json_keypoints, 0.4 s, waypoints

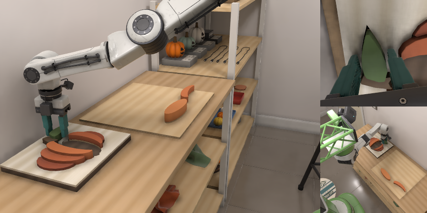R 871 285 43, 0 0 -100, -96 -27 0, 44. Base. Camera 106 981 540, 44 -81 -39, -88 -47 -2
{"arm": {"points": [871.2, 285.2, 162.9, 902.1, 293.5, 42.9, 840.7, 276.4, 42.8]}, "base": [0.0, 0.0, 0.000]}

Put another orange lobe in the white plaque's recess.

{"arm": {"points": [865.0, 271.4, 189.5, 896.0, 279.7, 69.6, 834.5, 262.5, 69.5]}, "base": [0.0, -0.1, 0.000]}
